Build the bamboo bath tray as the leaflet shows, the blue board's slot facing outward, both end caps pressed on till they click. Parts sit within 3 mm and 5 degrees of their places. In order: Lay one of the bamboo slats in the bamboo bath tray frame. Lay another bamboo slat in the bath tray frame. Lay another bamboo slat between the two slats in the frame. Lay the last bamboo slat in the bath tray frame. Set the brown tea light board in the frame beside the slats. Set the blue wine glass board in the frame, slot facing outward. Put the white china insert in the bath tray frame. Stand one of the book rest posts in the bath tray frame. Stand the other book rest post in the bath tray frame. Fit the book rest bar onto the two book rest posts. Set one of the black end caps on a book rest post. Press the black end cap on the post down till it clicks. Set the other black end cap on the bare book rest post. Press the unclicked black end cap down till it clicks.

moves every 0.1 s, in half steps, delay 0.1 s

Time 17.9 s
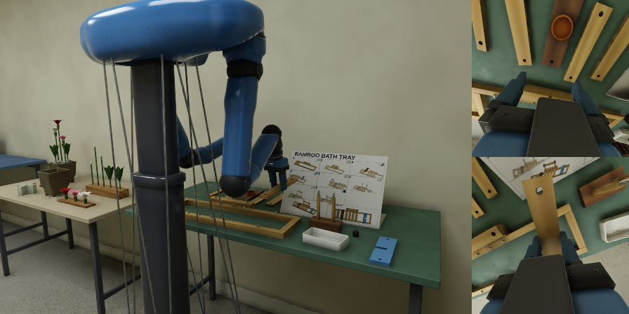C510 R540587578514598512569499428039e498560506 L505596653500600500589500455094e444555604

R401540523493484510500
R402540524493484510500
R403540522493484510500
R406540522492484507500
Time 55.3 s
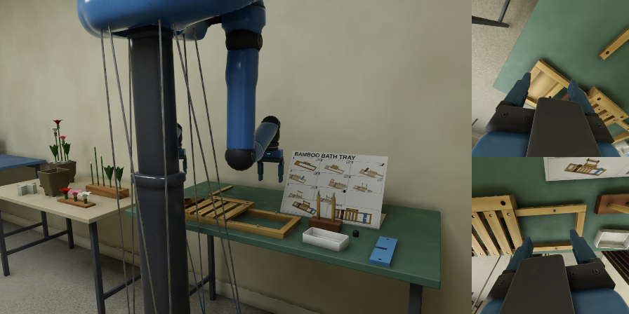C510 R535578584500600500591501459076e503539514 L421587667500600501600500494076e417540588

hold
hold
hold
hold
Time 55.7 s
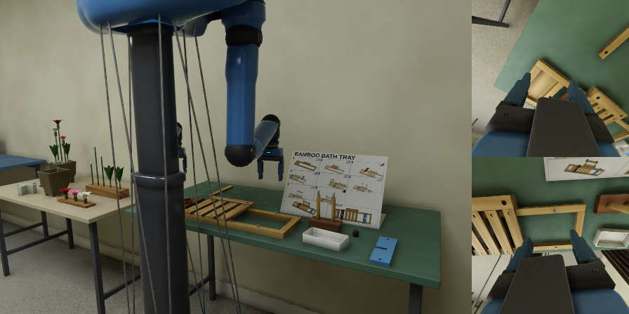C510 R535577584500600500591501459076e503536513 L421586667500600501600500494076e417537588

hold
B499497498
B496492494
B492485489
B489478483
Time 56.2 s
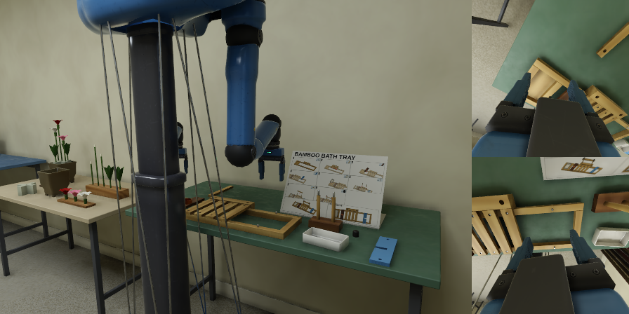C510 R536577582500600500591500458076e504536511 L424587666500600500600500493076e418537586

B486471479
B483466475
R502500495 B481462472
B479459469
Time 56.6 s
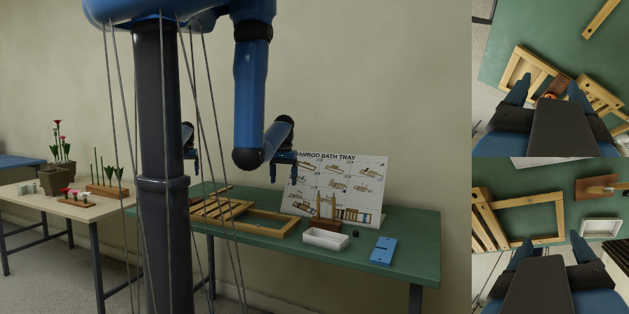C510 R547577563500600500587501451076e509536497 L441586654500600500599500486076e428537577

B478457468
B477456467
B477457467
L501498498 B478458468
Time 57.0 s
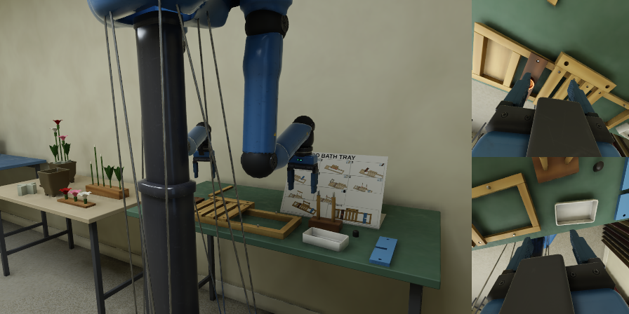C510 R560577534500600500582501443076e515536473 L463586636500600501597500476076e443537561

B480460470
B482463473
B484468476
L497502503498500500500 B487474480
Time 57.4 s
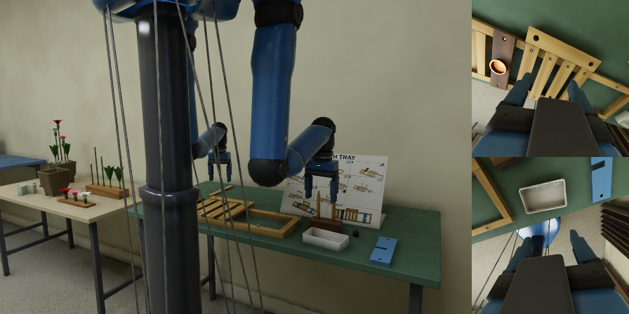C510 R569577507499600501577501436076e519536450 L482586617500600501595500468076e455537544

B490480485
B493486490
B497493495
hold
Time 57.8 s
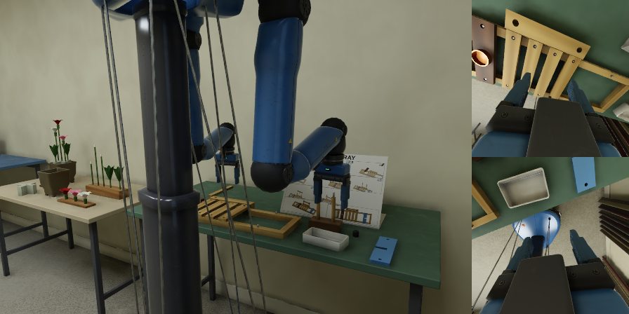C510 R572577495500600501574501433076e520536438 L490586608500600500593500464076e461537535

hold
hold
hold
hold
